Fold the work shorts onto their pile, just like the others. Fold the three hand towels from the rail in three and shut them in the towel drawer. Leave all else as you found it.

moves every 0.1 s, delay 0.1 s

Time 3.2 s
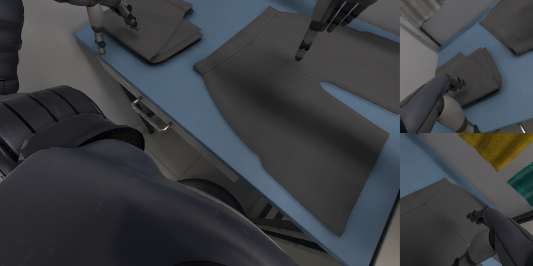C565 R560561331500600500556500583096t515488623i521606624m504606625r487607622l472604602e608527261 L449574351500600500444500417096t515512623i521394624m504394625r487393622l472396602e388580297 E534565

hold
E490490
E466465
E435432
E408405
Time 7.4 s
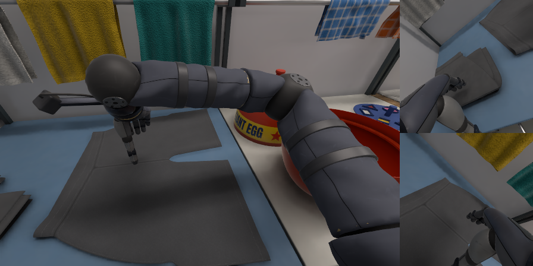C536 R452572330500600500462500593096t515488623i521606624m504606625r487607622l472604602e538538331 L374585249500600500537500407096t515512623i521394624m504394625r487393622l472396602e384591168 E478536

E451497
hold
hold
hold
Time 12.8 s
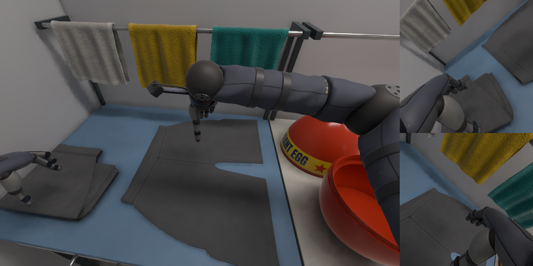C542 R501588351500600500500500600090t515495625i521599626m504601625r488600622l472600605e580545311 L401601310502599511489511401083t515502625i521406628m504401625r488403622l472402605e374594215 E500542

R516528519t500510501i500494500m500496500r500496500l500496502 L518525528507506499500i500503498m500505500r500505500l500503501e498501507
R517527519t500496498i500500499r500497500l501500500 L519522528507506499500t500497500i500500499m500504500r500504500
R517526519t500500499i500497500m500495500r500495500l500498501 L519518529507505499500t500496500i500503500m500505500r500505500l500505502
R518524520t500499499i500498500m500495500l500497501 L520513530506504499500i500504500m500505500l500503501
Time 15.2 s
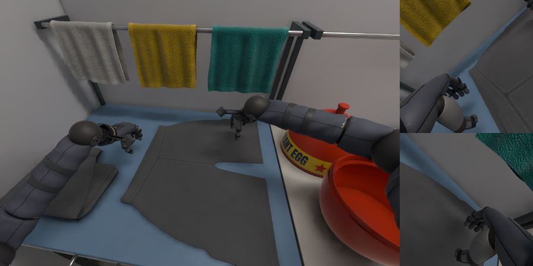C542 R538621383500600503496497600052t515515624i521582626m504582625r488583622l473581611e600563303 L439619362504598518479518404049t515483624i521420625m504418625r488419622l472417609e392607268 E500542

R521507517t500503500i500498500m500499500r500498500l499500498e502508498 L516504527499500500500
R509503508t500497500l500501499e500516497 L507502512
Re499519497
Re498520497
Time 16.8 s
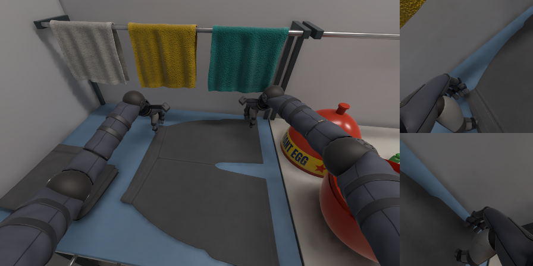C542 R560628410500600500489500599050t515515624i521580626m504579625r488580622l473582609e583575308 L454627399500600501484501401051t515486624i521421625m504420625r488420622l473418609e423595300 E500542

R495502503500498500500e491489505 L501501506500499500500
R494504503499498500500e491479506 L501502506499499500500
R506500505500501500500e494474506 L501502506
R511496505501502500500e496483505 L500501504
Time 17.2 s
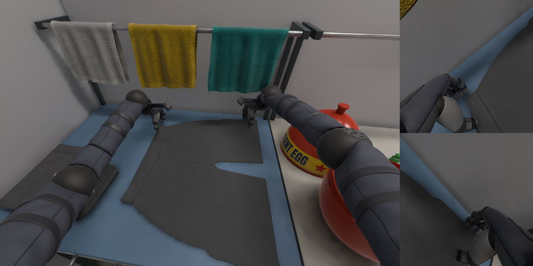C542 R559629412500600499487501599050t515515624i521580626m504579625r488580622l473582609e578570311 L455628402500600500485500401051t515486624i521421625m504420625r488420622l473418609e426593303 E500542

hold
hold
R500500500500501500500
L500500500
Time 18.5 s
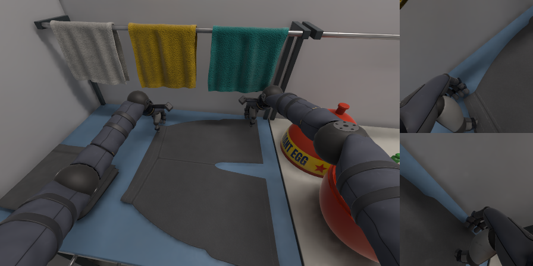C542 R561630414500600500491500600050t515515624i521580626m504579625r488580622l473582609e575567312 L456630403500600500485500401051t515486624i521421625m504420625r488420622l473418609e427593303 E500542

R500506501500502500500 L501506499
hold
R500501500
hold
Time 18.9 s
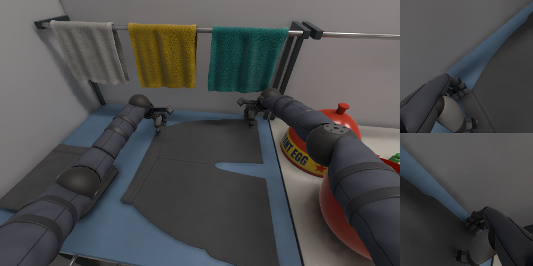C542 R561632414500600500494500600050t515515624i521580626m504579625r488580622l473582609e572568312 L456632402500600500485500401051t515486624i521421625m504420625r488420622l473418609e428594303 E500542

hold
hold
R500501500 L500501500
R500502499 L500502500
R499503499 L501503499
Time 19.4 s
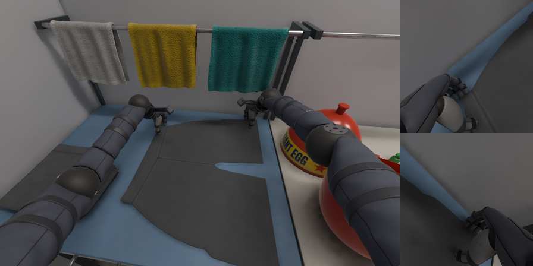C542 R561633414500600500494500600050t515515624i521580626m504579625r488580622l473582609e572569312 L456633402500600500485500401051t515486624i521421625m504420625r488420622l473418609e428594303 E500542

R500503500 L500503499
L500502500
hold
hold
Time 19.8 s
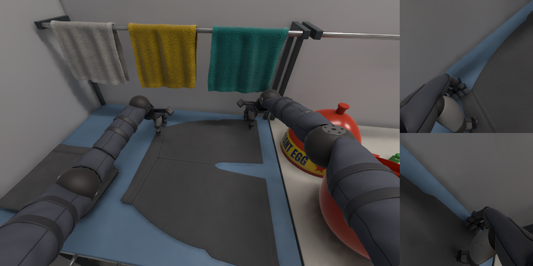C542 R561634414500600500494500600050t515514624i521580626m504579625r488580622l473582609e572569312 L456634402500600500485500401051t515486624i521421625m504420625r488420622l473418609e428595303 E500542

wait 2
R500501500 L500502500t500500501
R500502500 L500503500
R500503499
hold
Rt500499500
Ri500499499
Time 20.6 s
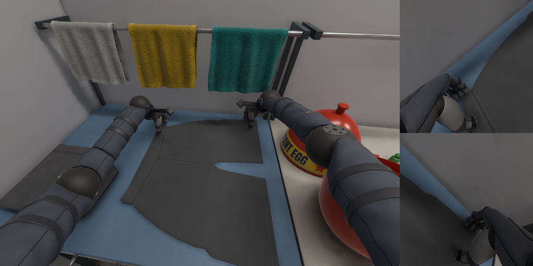C542 R561634414500600500494499600050t515515624i521580626m504579625r488580622l473582609e572569312 L456634403500600500485500401050t515486625i521421625m504420625r488420622l473418609e428595303 E500542

Rt500500501r500496500l500496500 Lt500497500i500503500m500503500r500503500l500503500
Rt500508499i500495499m500498499r500494500l500493500 Lt500490499i500505500m500502500r500506500l500506500
Rt501518497i500491499m500495499l500494500 L499503498t501479496i500510499m500505499
Rt502530492i500485498m500492498r500496500 Lt503467491i500516497m500509498r500505500l500505500
R501502500t503532490i500483497m500490498r500496500l500497500 L499503499t503468489i500518496m500511498r500505500l500505500
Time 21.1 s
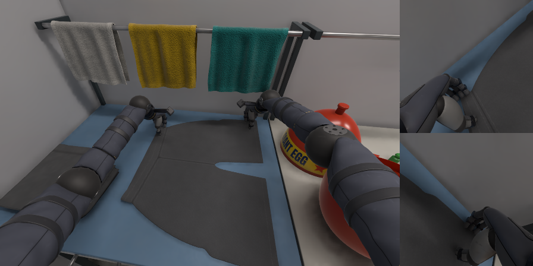C542 R561634414500600500494500600041t515521624i521575625m504577624r488575622l473576609e572569312 L456634402500600500485500401040t515479624i521425625m504423625r488425622l473423609e428595303 E500542

R501502499t502524492i500485497m500490499r500494500l500495500 L500502498t502480493m500510499r500507500l500506500
R501501498t501510497m500492499r500493500l500493500 Lt500495499i500507499m500506500r500508500l500508500
R500500498t500499502i500494499m500494500r500493500l500492500 L499501498t499503503i500504500r500507500l500507500
R500501498t499495503i499496500m500497501r500494500l500493500 L499501498t499504503m500502501r500505500l500506500
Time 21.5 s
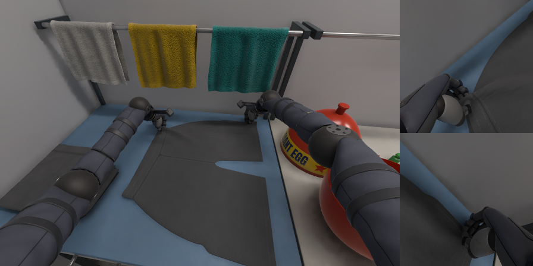C542 R561634413500600500494500600000t518549616i521562623m504566623r488569622l473571609e574569312 L456634401500600501485501401004t517454618i521437623m504434623r488432622l472430609e427596302 E500542

R501501498t499493504i499497500r500495500l500494500 L499501498t499506503i499503500r500504500l500504500
R501501498t499496503m500499501r500496500 L499502498t499503502r500503500l500503500
R500501498i500498500m500498500r500497500l500497500 L499502497t500500501i500504500m500503500r500503500l500502500
R500501498t499502500i500497500r500497500 L499502497t500496499i500505499l500502500
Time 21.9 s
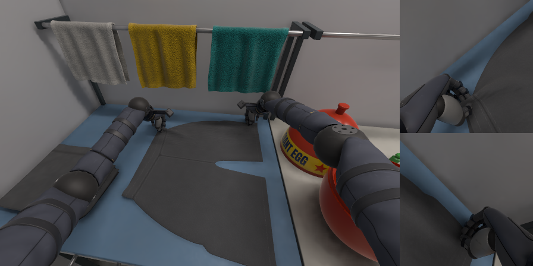C542 R561634412500600501494499600004t517542620i520560623m504563624r488562622l472563609e577568311 L456634400500600501485501401008t516460621i521438624m504436624r488438622l472436609e426597301 E500542

R500501498t500509496i500493498m500496499l500498500 L499502498t501487494i500510497m500506498r500502500l500502500
R501501498t501512495i500491498m500495499r500498500l500498500 L499502498t502483493i499512496m500507498r500502500l500502500
R501501498t502518491i500487495m500493498r500498500 L499502498t503479490i499515495m500508497l500502500
R500501497t502517491m500493498l500498500 L499502498t503479490r500502500
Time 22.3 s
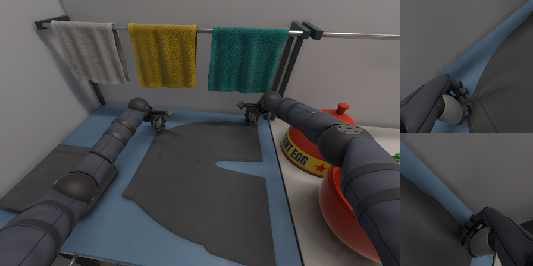C542 R561634412500600501494499600000t517546619i520558624m504560623r488559622l472561609e579568311 L456634399500600501485501401003t516457621i521440624m504438624r488441622l472439609e426597301 E500542

Rt502516492i499486495m500493498r500498500l500498500e504503499 L499502498t503478489i500517494m500508497r500502500l500502500
R500501498t502513494i499487495r500498500l500498500 L499502497m500509497r500502500
R501502498i499486495m500495499r500498500l500498500 Lt503477488i499518493r500502500l500502500
R501502498t502514493i499484494m500494498r500497500l500498500 L499503498499500500500m501509497
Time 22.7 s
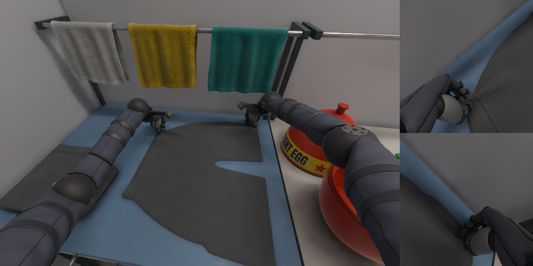C542 R561634411500600501494499600000t516552617i521557624m504556623r488557622l472559609e581568310 L456634399500600501485501401002t516457621i521440625m504439624r488443622l472441609e425598300 E500542

Rl500497500 Lm501509497r500502500l500502500
Rt503515492i499483493m501494498r500498500 Lt503476488i499519493
Ri499482493m501494498r500498500
Rl500499500
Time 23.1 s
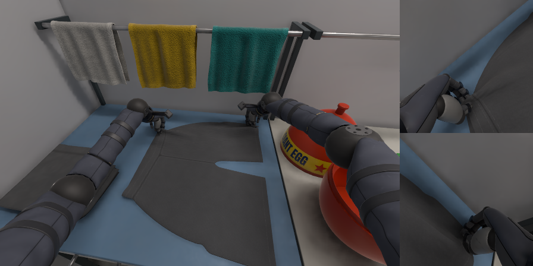C542 R561634410500600501494499600000t516553618i520557625m504555623r488554622l472555609e582568310 L456634398500600501485501401002t516457621i520440625m504440625r488445622l472443609e424598300 E500542

Lt503475487i500520492m500510496r500501500l501501500
Rt503516491i501481492m501494497l500499500
Rr500499500
Lm501510496l500501500
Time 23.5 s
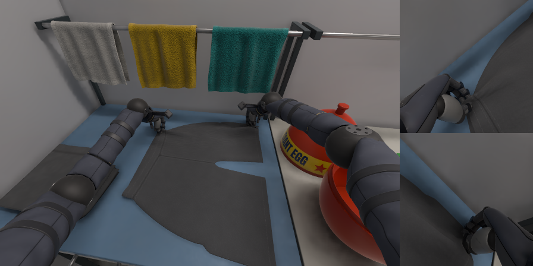C542 R562634410500600501494499600000t516553618i520557625m504554624r488552622l472554609e582568310 L455634398500600501485501401001t517456622i523440625m503441625r488446622l473444609e424598300 E500542

Rl501499500 Lr500501500
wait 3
Rm500496498 Lt502475487
R499500500 L500501499i496520492
R499496499 L500498499
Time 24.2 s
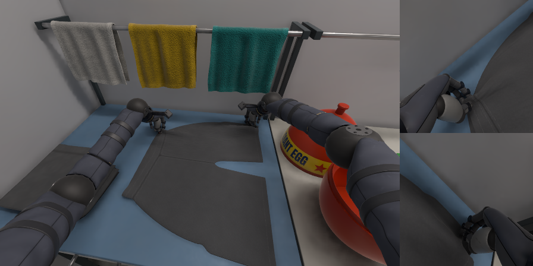C542 R562634410500600501495499600000t516554618i524555625m505551623r488551622l473553609e582568310 L455634398500600501485501401000t518455621i524440625m504442625r488447622l473445609e424598300 E500542

R500492499501500500500 L500495499m501509496
R500489498502500500500 L500491498i497521492l500501500
R499489497502500500500i495484493 L500490498r500501500
R500490498t499487507i496499501m499502503r500497500l500497500 L500490498
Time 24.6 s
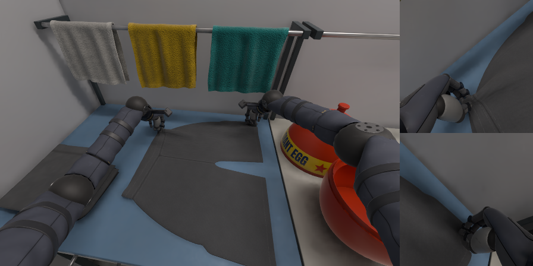C542 R562631409500600502494498600000t516554618i525555624m505551623r488551622l473553609e585565309 L455632397500600500485500401000t516455622i522440626m504442625r488447622l473445609e424598299 E500542

R500493499501500500500t499489507i498497501m499500503r500496500l500496500 L500493499t503475486i500522491
R500497499i500494500m500499502 L499497500i500522491
Rt500494504i500491498m500497501 Lm500509496
Rt500496502m500499500r500503500l500503500 Lm500509496
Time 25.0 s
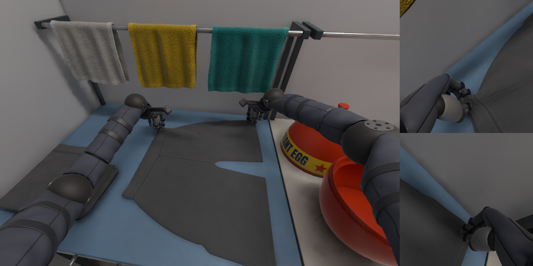C542 R562628409500600503495497600000t515550622i522557627m504550625r488548622l473550609e588563308 L455629397500600500485500401000t517455622i525441626m504443625r488448622l472446609e423597300 E500542

hold
Rt500495501i499494499m500501500
Rt500495501
hold
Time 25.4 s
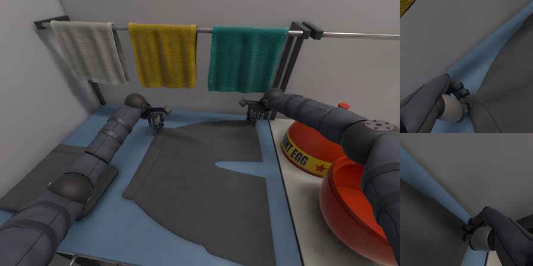C542 R562628409500600503495497600000t515550622i522556627m504550625r488551622l473553609e588563308 L455629397500600500485500401000t516455621i522440626m503443624r488448622l472446609e423597300 E500542

Rt499495501
hold
Rt499496501
Rt499497501m500501500
hold
Rt499497500i500495499
hold
Rt499495500i500496499l500501500
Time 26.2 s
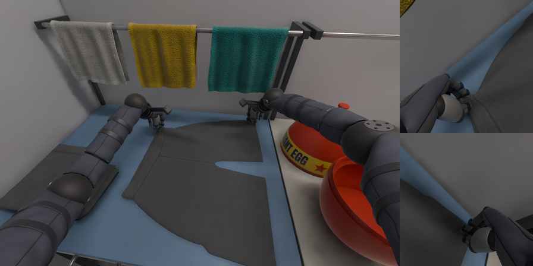C542 R562628409500600503495497600000t515548621i523555627m504549625r488551622l472553609e588563308 L455629397500600500485500401000t516455621i522440626m503443624r488448622l472446609e423597300 E500542

R500500501t499492502i500502501m499504501r500503500l500503500
R500500502t499485502i501508501m499509501r500508500l500506500
R500500503500501500500t499485502i499504499m499508500
R500500503t500488501i499506499m500510500r500508500l500508500
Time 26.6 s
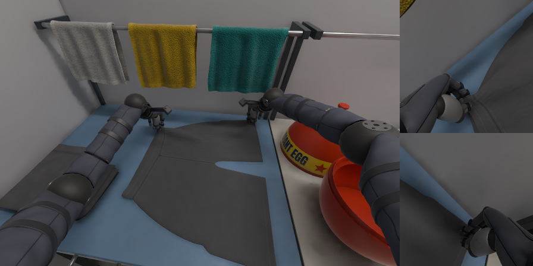C542 R562628409500600503495497600002t514538623i523556627m503555626r488556622l473557609e587563309 L455629397500600500485500401000t516455621i522440626m503443624r488448622l472446609e423597300 E500542

R499500503501501500500t500492501i499508499m501508500r500507500l500507500
R500500503t500494501i500510500m501508501r500507500l500508500
R500501503t500495501i500508500m501507500r500507500l500508500
R499501503t501494500i500507499m500507500r500508500l500508500
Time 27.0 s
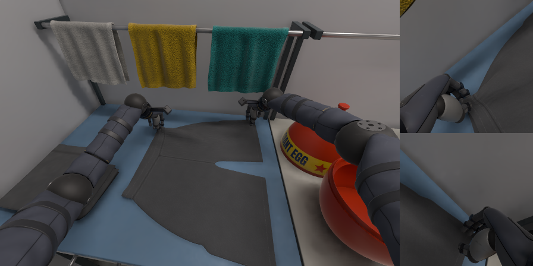C542 R562628411500600504496496600022t514528624i522565626m504564626r488564622l472566609e585564309 L455629397500600500485500401000t516455621i522440626m503443624r488448622l472446609e423597300 E500542

R500500503t501495500i499505499m500506499l500507500
R500500503501501500500t501495500i499506500m500506500r500506500l500506500
R500500503t500495501i499505500m500505500r500505500l500505500
R499501503t500493500i500507500m500507500r500507500l500507500
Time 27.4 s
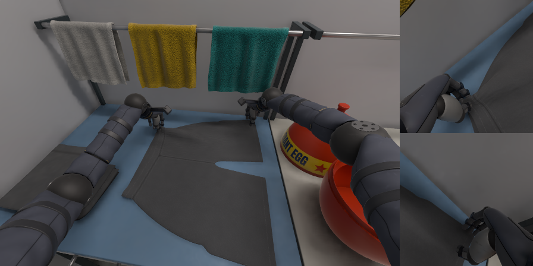C542 R561629412500600505497495600036t515522624i521572626m504572625r488572622l472574609e583565310 L455629397500600500485500401000t516455621i522440626m503443624r488448622l472446609e423597300 E500542

R499500504t500494500l500506500
R500500503500501500500t500494500i500505500m500506500r500506500l500506500
R500500502m500503500
hold
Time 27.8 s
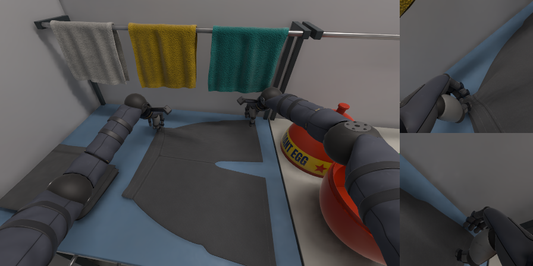C542 R561629414500600505498495600048t515515624i521578626m504578625r488579622l472581609e580566311 L455629397500600500485500401000t516455621i522440626m503443624r488448622l472446609e423597300 E500542

hold
hold
R501502500
R501505501
R500507501499500500500
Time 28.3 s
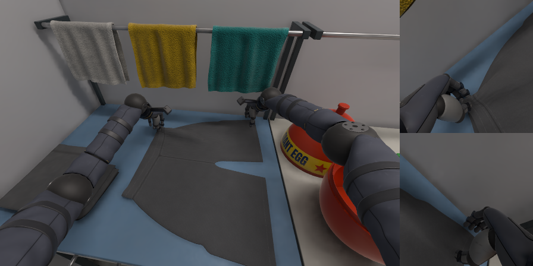C542 R561630414500600505498495600052t514513624i521580626m504580625r488581622l472583609e580566311 L455629397500600500485500401000t516455621i522440626m503443624r488448622l472446609e423597300 E500542

R500507500
R500507500499500500500
R501507500
R500506500
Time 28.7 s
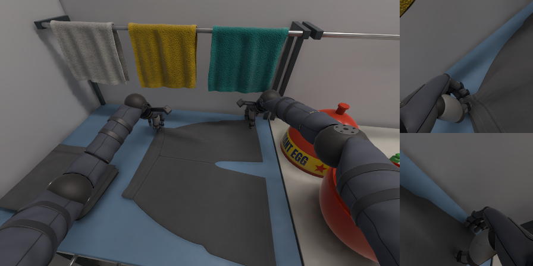C542 R562633414500600503498497600052t514513624i521580626m504580625r488581622l472583609e576568311 L455629397500600500485500401000t516455621i522440626m503443624r488448622l472446609e423597300 E500542

R499505500
hold
R500505500t501500500
hold
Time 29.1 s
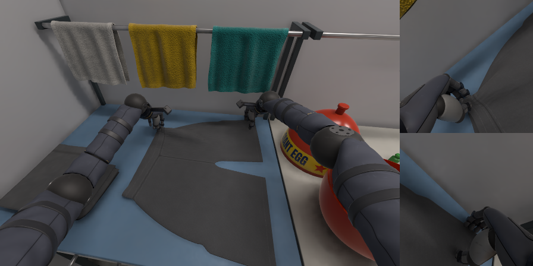C542 R562634414500600503498497600052t514513624i521580626m504580625r488581622l472583609e575569312 L455629397500600500485500401000t516455621i522440626m503443624r488448622l472446609e423597300 E500542

Rt502500500
Rt501501500r500496500l500497500
R500504499t501509500i500495500m500498500r500493500l500493500
Rt502518498i500490499m500495499l500494500
R500504499t503530493i500484497m500492498
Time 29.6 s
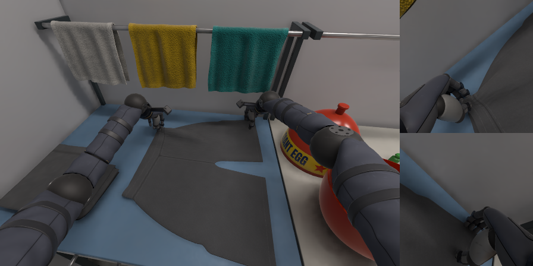C542 R562634414500600503498497600050t514514624i521579626m504580625r488578622l472580609e575569312 L455629397500600500485500401000t516455621i522440626m503443624r488448622l472446609e423597300 E500542

R500504499t504534490i499482496m500489498r500496500l500496500
R501503499i499486497m500489499r500494500l500494500
R501501498t501509498r500492500l500492500
Rt499499502i500495500m500495500r500492500l500492500
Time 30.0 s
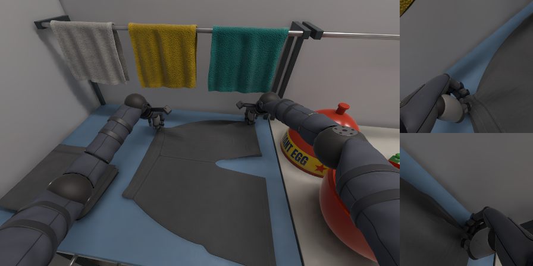C542 R561634414500600503498497600007t517544618i520563623m504570623r488573622l472575609e577569311 L455629397500600500485500401000t516455621i522440626m503443624r488448622l472446609e423597300 E500542

R501501499t499496503i500497500m500497500r500493500l500493500
R501501499t499494503i501498500m500498501r500494500l500494500
R500502498501500500500t499493503i500499501
Rt499493503i500500501r500497500l501497500
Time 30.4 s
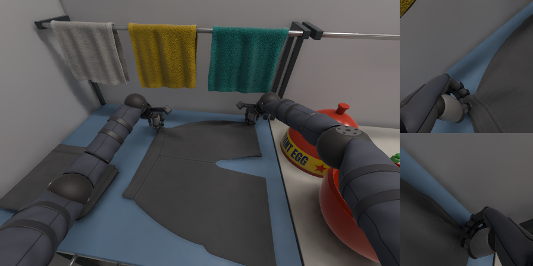C542 R562634413500600504498496600005t517543620i520561624m504564623r488563622l472565609e578569311 L455629397500600500485500401000t516455621i522440626m503443624r488448622l472446609e423597300 E500542

Rt499493502i500501501
Rr500498500l500498500
Rt499495502
Rt499495502m500500501
Rt499495502
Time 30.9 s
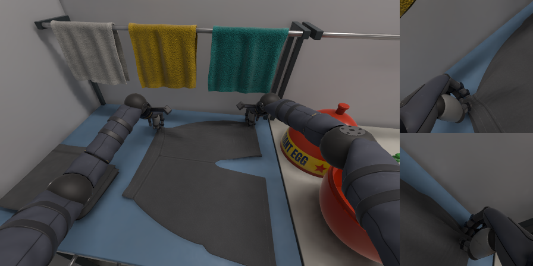C542 R561634413500600505498495600010t516537622i521561625m504563625r488559622l472560609e580568311 L455629397500600500485500401000t516455621i522440626m503443624r488448622l472446609e423597300 E500542

R501503498t499494502i500502501r500501500l500501500
Rr500502500l500503500
R501503498t499500501i500499500m500499500r500499500l500499500
R500504498500500500500t500506499i500495499m500497499
R500504498t501514495i500490497m500494498
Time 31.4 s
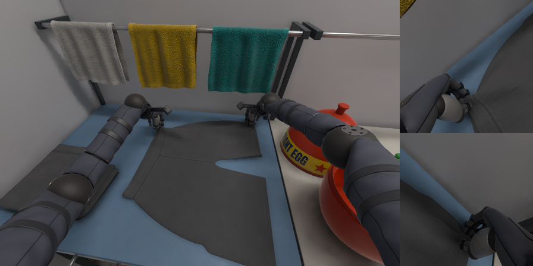C542 R562634413500600505498495600012t516537623i521563626m504563625r488560622l472562609e581568310 L455629397500600500485500401000t516455621i522440626m503443624r488448622l472446609e423597300 E500542

R500503498t502523490i499485495m501492497r500498500l501498500
R500503498501500500500t503525488i499484494m501491497r500498500
Rt503524488
R501502498t503524487i500484493m500492497r500498500l500498500
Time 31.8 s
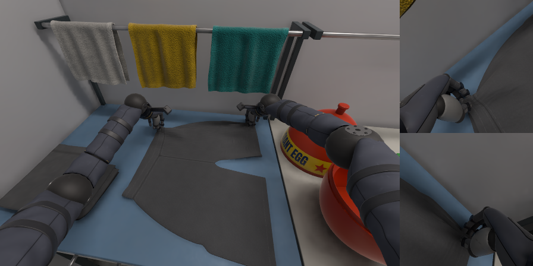C542 R561634412500600506498494600002t516543622i520559625m504559624r488557622l473559609e583568310 L455629397500600500485500401000t516455621i522440626m503443624r488448622l472446609e423597300 E500542

R501502498500500500500t503525487i500483493m500491497r500498500
Ri499482493l500498500
Rr500498500
Rt503526486m500491496l500499500
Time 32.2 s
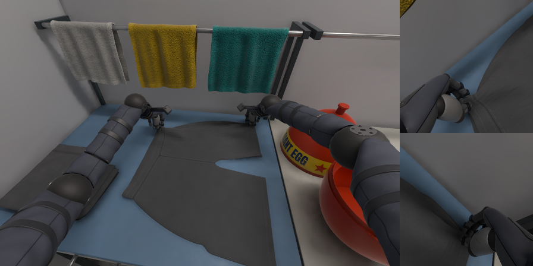C542 R562634411500600507498493600001t517543622i522559625m504559625r488556622l472557609e584567309 L455629397500600500485500401000t516455621i522440626m503443624r488448622l472446609e423597300 E500542

Ri500481492l500499500
Rr500499499
Rm501491496l500499500
Rr500499500
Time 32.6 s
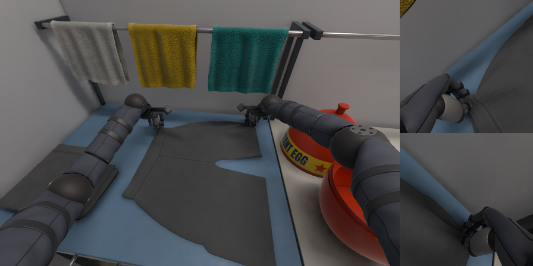C542 R562634411500600507498493600000t517543622i524558625m504558625r488554621l472555609e584567309 L455629397500600500485500401000t516455621i522440626m503443624r488448622l472446609e423597300 E500542

Ri496482493
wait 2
Rt503527486i498481492m500490496
hold
R500500499501500499500
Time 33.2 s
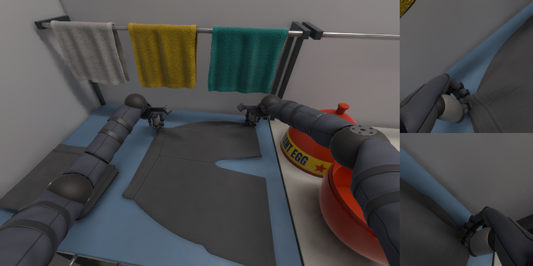C542 R562634411499600507498493600000t516543622i521559625m504558625r488553622l472555609e584567309 L455629397500600500485500401000t516455621i522440626m503443624r488448622l472446609e423597300 E500542

R500496497502500499500r500499500l500499500
R500491497503500500500
R500488497503500501500
R499487496503500500500
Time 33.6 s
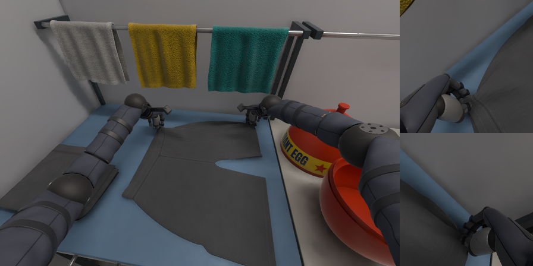C542 R561632410500600510498490599000t516543622i521559625m503558625r488553622l472554609e587565308 L455629397500600500485500401000t516455621i522440626m503443624r488448622l472446609e423597300 E500542

R499488496503500500500
R500492497502500500500
hold
Ri498480492
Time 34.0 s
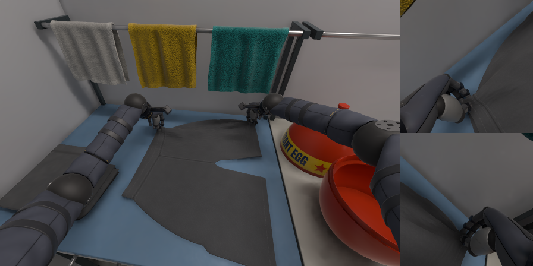C542 R561627409500599514498486599000t516543622i521559625m503558625r488552622l472554609e592562307 L455629397500600500485500401000t516455621i522440626m503443624r488448622l472446609e423597300 E500542

R500500500
hold
Rt505528486
hold
Rt505528485r500499500
R500500500501500500500t505528485m501489496l500499500
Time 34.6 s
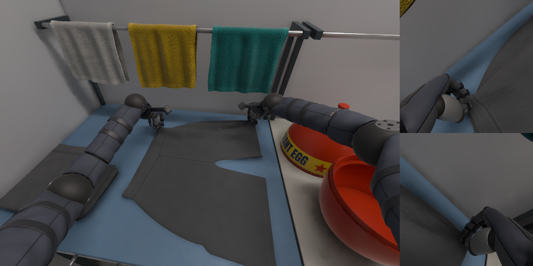C542 R561628409500599513498487599000t514543622i518559626m503558625r488552622l472554609e592562307 L455629397500600500485500401000t516455621i522440626m503443624r488448622l472446609e423597300 E500542

R500497497502500500500 L500497499501500500500
R499493494503501500500 L500494497503500500500
R498489491504501500500t505529485i502478491r500499499 L499491495505500499500
R497487488505501500500m502489495 L499490494505500499500
